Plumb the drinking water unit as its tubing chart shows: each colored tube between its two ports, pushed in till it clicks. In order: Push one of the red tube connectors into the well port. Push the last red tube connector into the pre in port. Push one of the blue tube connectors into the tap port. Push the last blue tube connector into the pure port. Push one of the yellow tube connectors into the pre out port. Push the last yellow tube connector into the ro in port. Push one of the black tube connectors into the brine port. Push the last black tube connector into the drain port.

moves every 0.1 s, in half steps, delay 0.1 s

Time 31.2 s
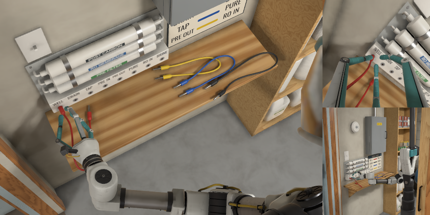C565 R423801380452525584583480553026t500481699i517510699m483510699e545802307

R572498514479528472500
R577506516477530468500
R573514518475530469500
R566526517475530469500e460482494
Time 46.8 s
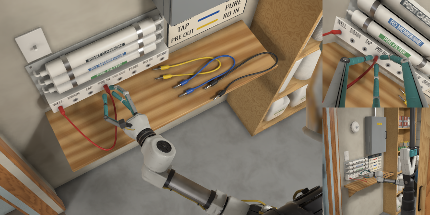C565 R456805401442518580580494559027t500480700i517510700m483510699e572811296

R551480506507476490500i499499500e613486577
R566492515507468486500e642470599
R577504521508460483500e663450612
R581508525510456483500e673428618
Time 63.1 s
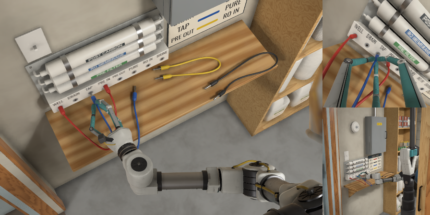C565 R445807392449521583582485555006t500490699i507504699m492504699e571802326

R489496520e485506487
R488498518e485504485
R488498523e484504488
R487498525e482502488
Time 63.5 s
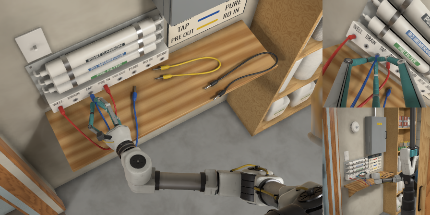C565 R444807393449521583582485555006t500490699i506505698m491504699e570803323

R485498531e481502491
R485498526e480502489
R489498520e484502488
hold
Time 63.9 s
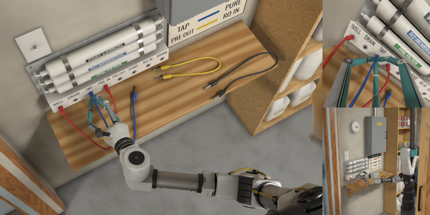C565 R443807396449521583582485555006t500490699i506505698m491504699e567804320

hold
hold
hold
R495498509t500505499i496496499m508497498
R501498502t500500499i502500500m502500499
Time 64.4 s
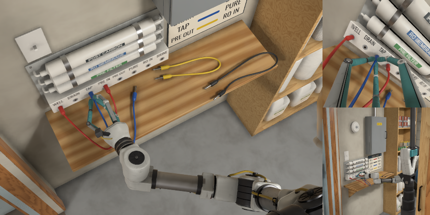C565 R443807396449521583582485555006t500490699i506505698m490504698e567804318

R501498497t500494500i508504501m496504500
R504496494t500492501i510505502m493505501
R506486489t500492501i510505502m492505502
R510476483500502500500t500496501i505502501m494504502
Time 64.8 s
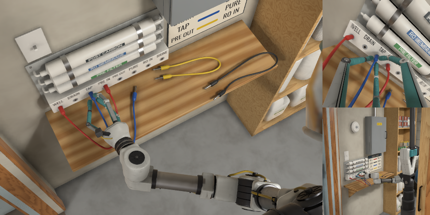C565 R443807396449521583583485554021t500483699i514509699m486508699e567805318

R518466486498504496500t500499500i501500500m496503501
R527460492496508495500t500501500
R544458505491514491500e497500497
R561462515487522486500m500500499e488500499
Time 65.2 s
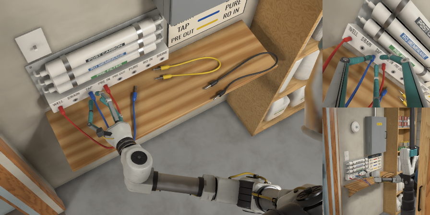C565 R447802394451523584584485553028t500481700i517510700m481511700e568805316

R575468526483528481500e480498500
R585476534480534478500m501500500e471496500
R595482541477536477500e466492502
R595486541476538476500m501500500e459488507
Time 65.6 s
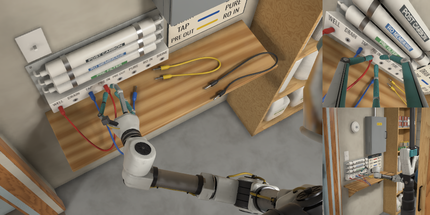C565 R460798399467535588589481541027t500481700i517509700m482510700e566805316

R590496541476538476500m501499500e457486510
R585510539476538476500e456484513
R573530536476536476500
R560550532477536477500
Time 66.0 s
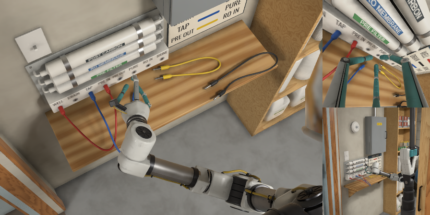C565 R476799407491549586593473525026t500481700i517509700m483510700e560803317

R540570526480532478500
R522582521483530481500
R500582509486524484500e455484502
R482572499489518490500
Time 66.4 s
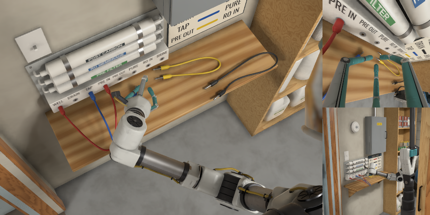C565 R484812411512559580593464512026t500481700i517509700m483510700e553801318

R464554488492512492500
R453538477
R448520473
R451510474
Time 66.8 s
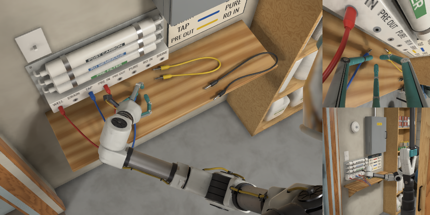C565 R479821409520561576592460507026t500481700i517509700m483510700e545798317

R464504479
R475502483
R486498489
R492498492
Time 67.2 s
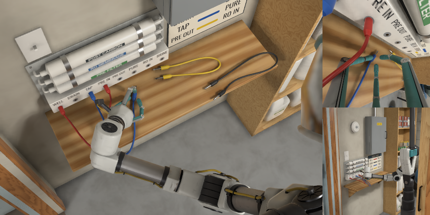C565 R474822406520562576592461507026t500481700i517509700m483510700e540797315

hold
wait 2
R502502504502498499500
R502508510504496498500t500499500
R505518515505494498500
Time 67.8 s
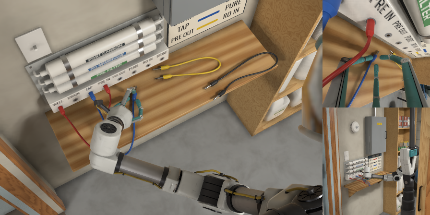C565 R473822406520562576592461508026t500481700i517509700m483510700e539797315

R505524517505494498500
R505522515
R505518511504498498500
hold
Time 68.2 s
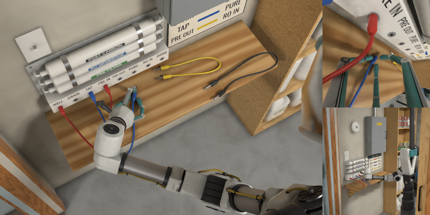C565 R474826409518559578591459510026t500480700i517509700m483510700e542798316

R500508500t500503500i497498500m503498500
R499504498500500500500t500505500i495497500m505497500
R499506498t500505500m505497500
Rt500505500i495497500m505497500
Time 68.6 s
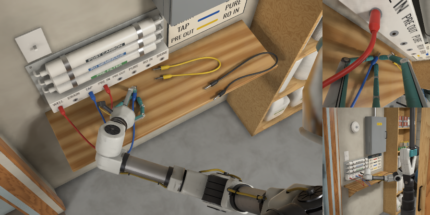C565 R474827410518559579591459510020t500484699i514508700m486508700e542798316

Rt500502500i497498499m503498499
Rt500506498i492495497m509494496e503498507
R502504499t500507498i492496497m510493496
hold
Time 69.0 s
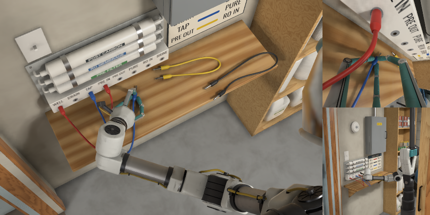C565 R474828410518559579591460510012t500487699i509505699m488508700e542798316

hold
R502498499
R501492497
R500484496
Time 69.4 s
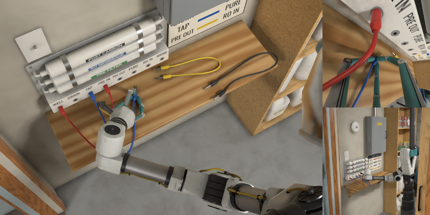C565 R474828410518559579591460510010t500488699i508504698m489509700e543798317

R498476490t500505498i496498498m507493497
R495470478t500504499i497499499m506494498
R493468468
R493472468
